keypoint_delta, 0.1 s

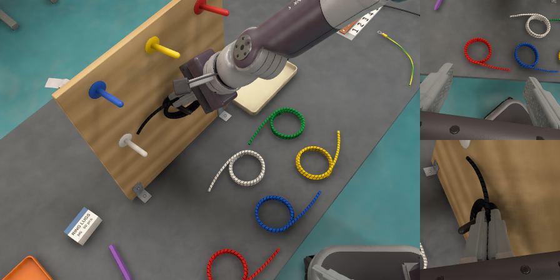R -101 570 424, -65 73 22, -46 -60 66, 6. L 92 601 62, -44 75 49, 74 -1 67, 94. Camera 825, -6 87 50, 100 7 0

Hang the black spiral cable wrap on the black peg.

R497506504497497505502504498 L500500500
